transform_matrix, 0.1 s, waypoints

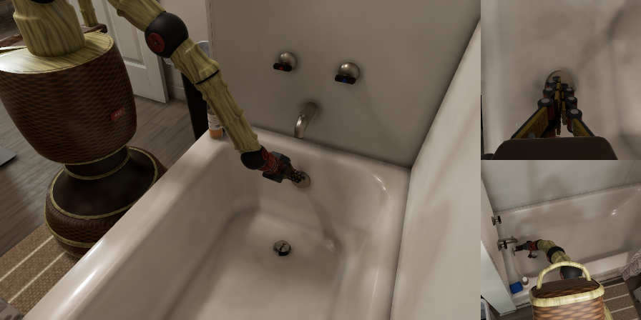R 757 244 314, 36 61 -71, -4 -74 -67, 0. Camera 961 -599 1138, -35 67 -66, 89 45 -2
matrix: 0.932 -0.044 0.360 0.757 -0.271 -0.744 0.610 0.244 0.241 -0.666 -0.706 0.314; gripper: 0.000

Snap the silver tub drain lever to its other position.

matrix: 0.932 -0.041 0.361 0.757 -0.267 -0.752 0.603 0.245 0.247 -0.658 -0.711 0.306; gripper: 0.001
